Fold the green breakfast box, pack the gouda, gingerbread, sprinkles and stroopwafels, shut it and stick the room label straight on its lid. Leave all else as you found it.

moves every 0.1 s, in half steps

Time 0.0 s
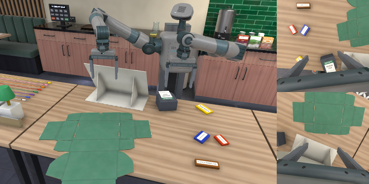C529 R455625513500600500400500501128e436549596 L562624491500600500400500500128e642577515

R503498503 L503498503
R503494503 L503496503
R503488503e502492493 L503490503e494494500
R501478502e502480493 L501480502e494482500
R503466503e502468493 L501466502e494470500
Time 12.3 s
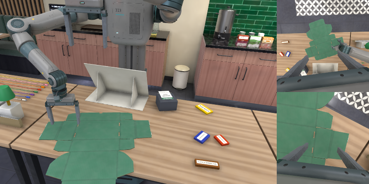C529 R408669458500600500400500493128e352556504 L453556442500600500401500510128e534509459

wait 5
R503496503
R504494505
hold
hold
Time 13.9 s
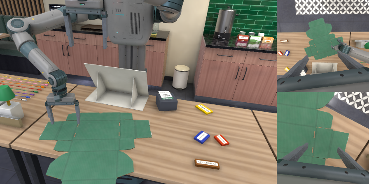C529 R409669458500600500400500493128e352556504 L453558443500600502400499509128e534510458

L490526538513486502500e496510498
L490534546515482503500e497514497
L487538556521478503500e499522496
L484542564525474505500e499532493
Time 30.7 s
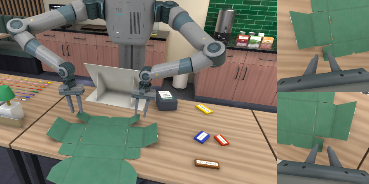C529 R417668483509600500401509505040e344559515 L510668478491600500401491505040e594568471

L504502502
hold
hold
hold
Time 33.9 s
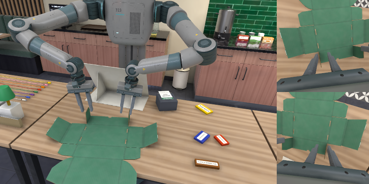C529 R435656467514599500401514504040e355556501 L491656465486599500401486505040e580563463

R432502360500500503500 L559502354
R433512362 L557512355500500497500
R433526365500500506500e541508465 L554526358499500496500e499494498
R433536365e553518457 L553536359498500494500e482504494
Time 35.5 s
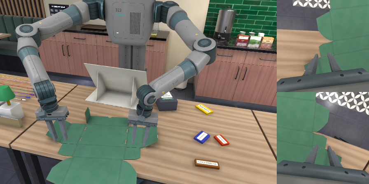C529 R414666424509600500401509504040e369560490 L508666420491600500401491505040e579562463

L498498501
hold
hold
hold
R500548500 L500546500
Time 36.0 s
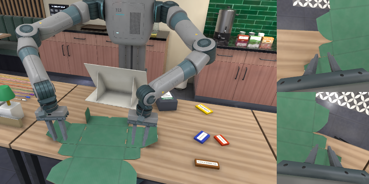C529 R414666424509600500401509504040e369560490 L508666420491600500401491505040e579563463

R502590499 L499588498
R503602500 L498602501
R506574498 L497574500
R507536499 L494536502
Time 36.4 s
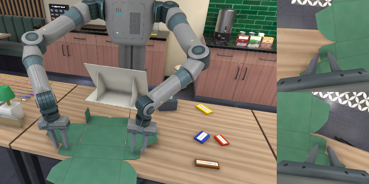C529 R414680423510600501401510504040e375569489 L507680419491600501401491505040e574571464

R510510502 L493512504
R513504502 L488502505
R515502503 L485500505
R518498503 L485496505
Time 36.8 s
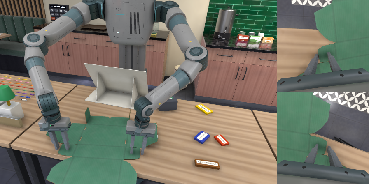C529 R415680423508600500400508504041e376570489 L506681419492600500400492505041e572573464

R518492503e509494492 L487490503
R517482504 L493480504
R517470504 L494468502e498482491
R521456503 L487456503e499474490
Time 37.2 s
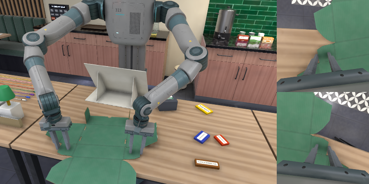C529 R416679423508600500400508504041e376568488 L505679419492600500400492505042e572571464

R525448502 L480448504
R534444502 L470444505
R543444500 L459444504
R554448501 L449448505
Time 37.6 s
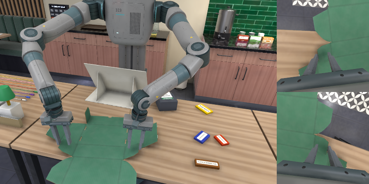C529 R419671423508600500400508504041e374563487 L503671419493600500400493504042e572566462

R561454500 L440454504
R567464501 L436464505
R565476502 L439476505
R559488501 L444488506
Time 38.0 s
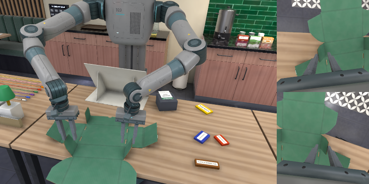C529 R427663422507600500400507505041e377560485 L494663420493600500400493504041e567563460

R551494501e527500485 L453494504e464500495
R537488503 L469486503
R513478502 L491478502
R460482506 L545480500
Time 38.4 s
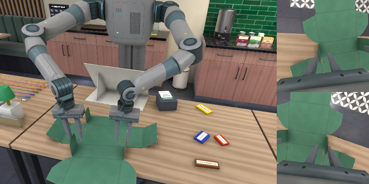C529 R433661422508600500400508504040e379558483 L488661420492600500400492505040e563562459

R409492508 L594490498
R389528512e451516535 L616528500e584510520
R401558511e471536530 L603560500
R436558508e493534514 L568560502
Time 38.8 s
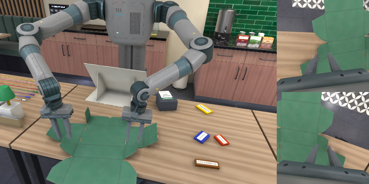C529 R418664423509600500401509504040e371559488 L503663420491600500401491505040e576562462

hold
hold
R498500501
R500498503 L503498503
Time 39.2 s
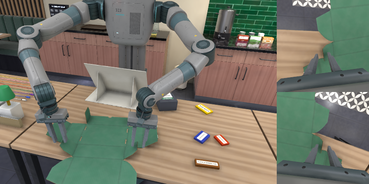C529 R414669423510600500401510504040e370562490 L507668419491600500401491505040e578564463

hold
R507508502 L494508502
R523524502 L479524503
R543522500 L460522503
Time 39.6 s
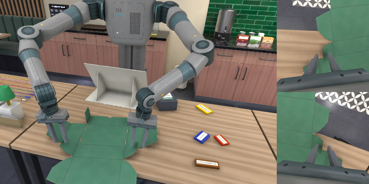C529 R415670423509600500401509504040e371562489 L507670419491600500401491505040e577565463

R558496500 L444496503
R565470499 L435470504
R568460499 L433462505
R572470501 L429470506
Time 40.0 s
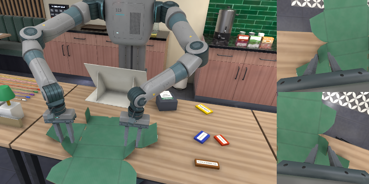C529 R424667422509600500400509504040e375562486 L498667419491600500400491505041e569565461

R575486501e543496473 L429486506e437498491
R571492497499500493500 L430492505501500507500
R571496497498500483500 L430496505502500517500
R567506501499500474500 L437506507501500526500
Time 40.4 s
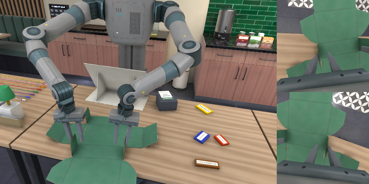C529 R436666422512599500401512504040e380562483 L486666420488599500401488505041e561565460

R561518503498500470500 L440520507501500531500
R551532501498500470500 L451532505501500531500
R538546501499500472500 L463546503501500528500
R525552502499500474500 L476550502500500524500
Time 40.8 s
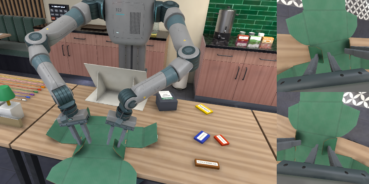C529 R445670422528596499404528504040e381569486 L477670420472596501404472505040e562573463

R514550501499500480500 L487550503500500521500
R506538500498500486500 L497538503
R501522502 L501522502
hold
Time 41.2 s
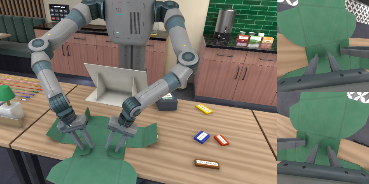C529 R446676422537593499407537503039e382576488 L475677420464593501407464505040e563579466

hold
R497488503501500507500 L505486503500500494500e495482491
R490452504502500517500e494448478 L513450502500500484500e493450477
R474410504502500530500 L527408501499500472500
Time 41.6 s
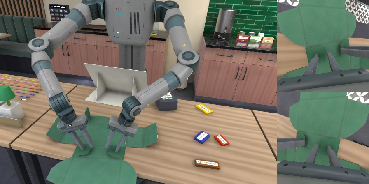C529 R446675422534594499406534504040e382574488 L476675421466594501406466505040e563577465

R459372504501500541500 L543372500497500460500
R453382528496502541486 L566384506507502457486
R461420565486504530500 L589424518524504461500
R470464603477504520500 L591464522535504470500
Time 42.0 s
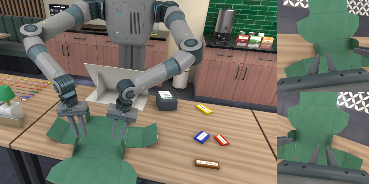C529 R439658425514599496401514504026e376557485 L485658421487599504401486505026e563562459

R478490625471502512500e414474553 L563486517530502482500
R485496632468502509500
R486496637467502508500
R487496638467502508500
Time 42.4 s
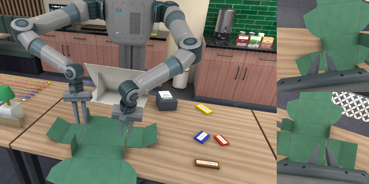C529 R436657445507597479400508504026e362555494 L492657423494598517400493504026e562561459

R487494638467502508500
R487494635467502508500e457554564
R489494634467504508500e466564561
R492492613471504506500e477558549 L501500502
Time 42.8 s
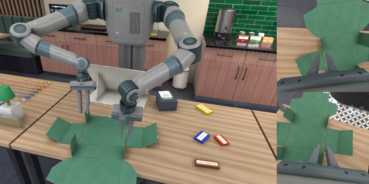C529 R433656467503592461400504504026e353563505 L492656423494598517400494504026e561561459

R496494575481502503500
hold
hold
hold
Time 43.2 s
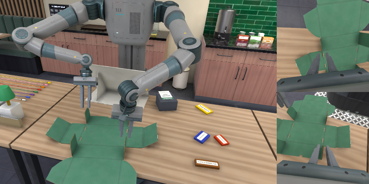C529 R432656477501588453400504504026e352568510 L492657423494598517400494504026e561562459

hold
hold
hold
L503496503
R503496503 L504496505e496494498
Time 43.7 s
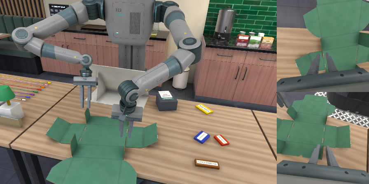C529 R432656477501589454400503504026e352568510 L492657423494598517400494504026e561561459

L504496505
hold
hold
hold
R500532503 L501528504
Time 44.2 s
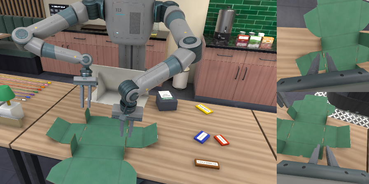C529 R432655477501589454400503504026e352568510 L493656423494598517400494504026e561560459

R500564503 L501556504
R500576506e514540507 L501570504
R500562503 L500560503
R503536503 L501536502
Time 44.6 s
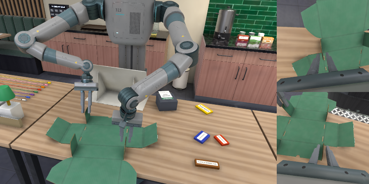C529 R432666477501589454400503504026e353574511 L492666423494598518400494504026e559566460

R503518503498500501474 L503516503500500500474
hold
hold
R501498502500500500500
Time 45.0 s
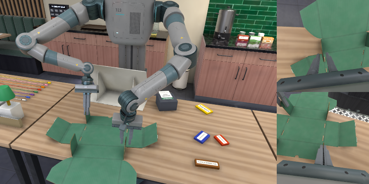C529 R432668477501588453400503504002e354575511 L493668424494598518400494504026e558568460

hold
hold
hold
hold
L503498503497500500500
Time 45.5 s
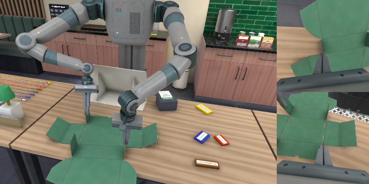C529 R432668477501588453400503504002e354575511 L492668423494598518400494504002e558568460

R500496497507500499500 L502498506490500501500
R500496494516500500500 L502496509482500500500
R499496490528500499500 L505494515467500502500
R501496486537500500500 L506494519457502503500e554474498
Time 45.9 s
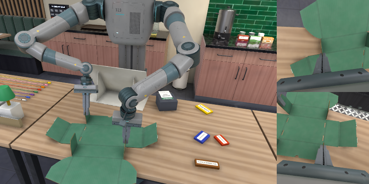C529 R432668476501592460400503504002e354572509 L492668425495599509400494504002e562566460

R500496482547500499500 L505494524447502503500
R500498479552500500500e527432440 L505496527443502502500
R499500477557500498500e539440438 L505498530439502503500
R498502476557502498500e546452440 L506500532436502502500
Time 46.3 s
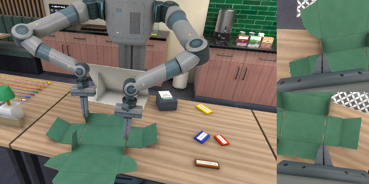C529 R432667472502599487400503505002e357561500 L493667429493597478400495506002e571563461

R498506476557502498500e554472443 L505504530436502502500
R499508477557502498500 L505506530436502502500
R499510477554500498500 L504508529438502501500
R499510480548500501500 L502508524443502502500
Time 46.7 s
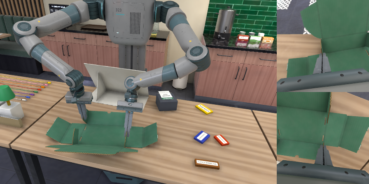C529 R432667468504598520400503506002e366558492 L493668434491583445400495509002e574573465

R501508489533500501500 L502504517459500501500
hold
hold
hold
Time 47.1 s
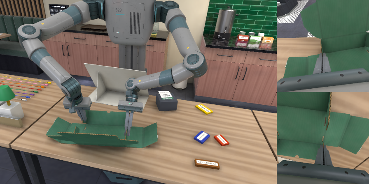C529 R432668466504594534400502507002e372560488 L493669436491573432401496510002e573581468

hold
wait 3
L500498500
hold
hold
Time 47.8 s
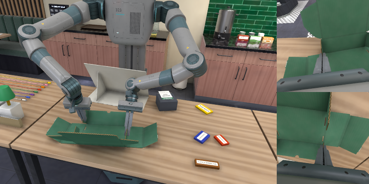C529 R432668466504594534400502507002e372560488 L493669436491572432401496509002e573581468

R497512497500500500506 L500498500497500500506
R498522491
R498532483
R498542476497500503500
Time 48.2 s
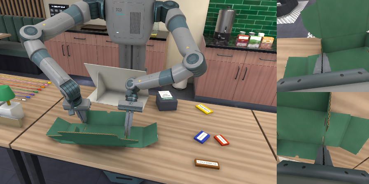C529 R432669465505593537400502507003e373562488 L493669436491572431400497509002e573581468

R498550473
R498554476493500504506
R497548484
R497536497
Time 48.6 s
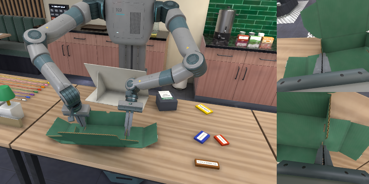C529 R432674460504593537400501507003e378565486 L493669436491572432401496509002e573581468

hold
R498522507493500501540
R498518510494500502540
R501502502494500500517
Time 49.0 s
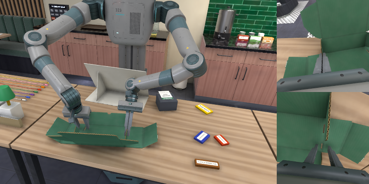C529 R431677460503594535400501507050e378567486 L493669436491572431400497509002e573581468

hold
R500490500496494498500
R498458489482470497500e483458496
R496418477465440493500e465426499 L500500503
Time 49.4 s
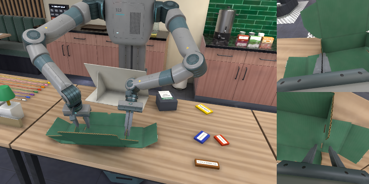C529 R431674459502595530400502498050e377565487 L493669436491572431401496509002e573581468

R498390467452416491500e447400506 L501506507
R500386466451402489500e445406516 L502514514499500498500e491508502
R500406463458396491500e461424513 L503526521503502497500e489510502
R499432459466390495500e477442507 L502538527513502497500
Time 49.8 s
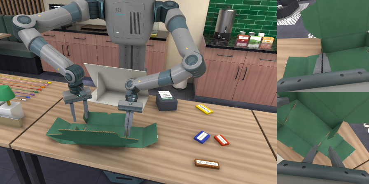C529 R431657453498600503416500446050e368550488 L493669437491570429400497509003e572582469

R499462450474384501500e495458497 L503548531526502493500
R500482445481380506500e509470489 L503556531537504491506
R500496442484378509500e515480487 L504546523533504492500
R501500443484382509500e512480490
